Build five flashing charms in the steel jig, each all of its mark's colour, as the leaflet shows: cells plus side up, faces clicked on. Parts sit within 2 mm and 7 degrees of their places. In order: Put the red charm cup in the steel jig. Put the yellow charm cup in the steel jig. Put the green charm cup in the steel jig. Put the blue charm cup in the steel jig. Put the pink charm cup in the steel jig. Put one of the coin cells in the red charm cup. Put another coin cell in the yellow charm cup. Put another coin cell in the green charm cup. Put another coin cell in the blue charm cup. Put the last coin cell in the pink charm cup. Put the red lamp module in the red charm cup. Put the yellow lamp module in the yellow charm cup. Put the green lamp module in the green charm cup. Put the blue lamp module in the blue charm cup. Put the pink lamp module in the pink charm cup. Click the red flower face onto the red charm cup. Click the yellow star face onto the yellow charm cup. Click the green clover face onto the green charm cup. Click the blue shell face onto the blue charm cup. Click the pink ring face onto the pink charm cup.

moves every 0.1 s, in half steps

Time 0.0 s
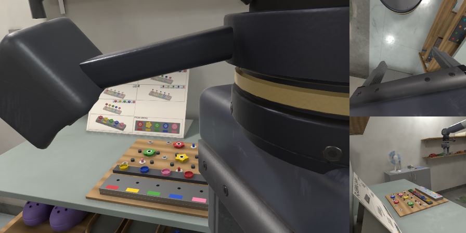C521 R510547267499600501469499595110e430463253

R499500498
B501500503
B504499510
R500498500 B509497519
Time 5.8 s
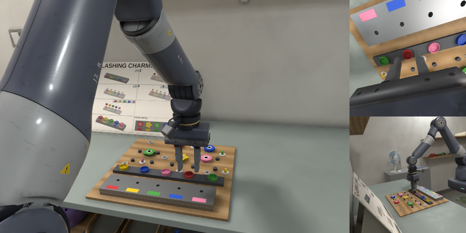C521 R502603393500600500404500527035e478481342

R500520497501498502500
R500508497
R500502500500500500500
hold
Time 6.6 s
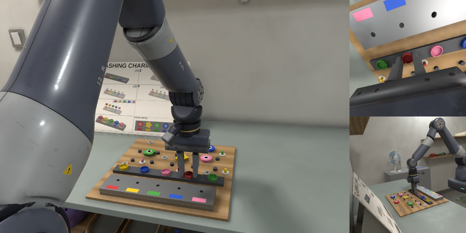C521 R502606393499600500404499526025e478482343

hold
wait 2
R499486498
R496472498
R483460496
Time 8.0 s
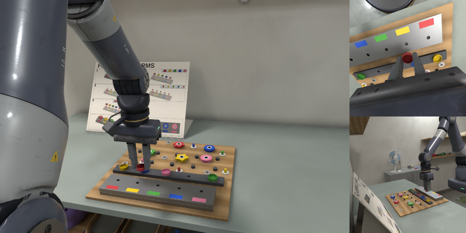C521 R468596390500600500404500526025e460472335

R423506491
R444514495
R465520495
R485514497
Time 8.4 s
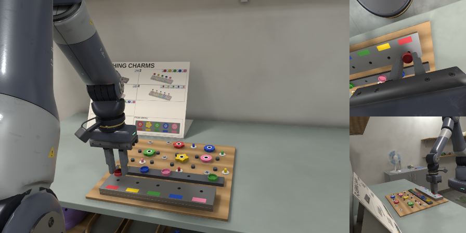C521 R455599389499600500404499526025e454473336

hold
hold
hold
hold
R502504499
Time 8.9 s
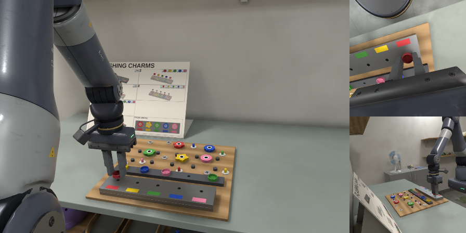C521 R455600388499600500404499526025e454473336

R503508497
R503512497
R500514497
R500510497
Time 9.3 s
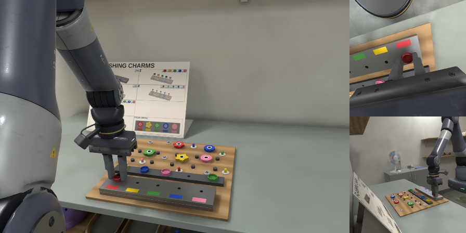C521 R455602388499600500404499527025e454474338

hold
hold
hold
R500500500500500500510
hold
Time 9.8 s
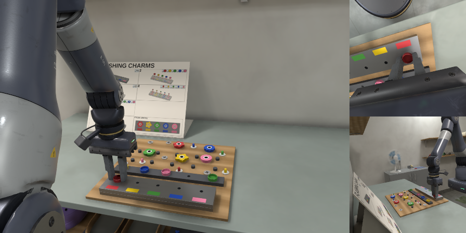C521 R455603388499600500404499526029e454474339

hold
hold
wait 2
R502486499
R503474503
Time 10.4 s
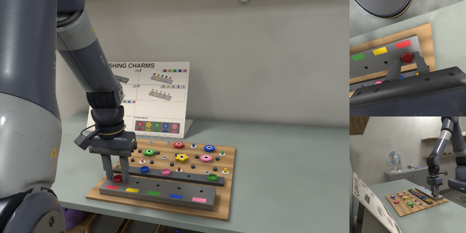C521 R455603388499600500404499526035e454474338

R502472522
R502474543
R501486558
R502496566
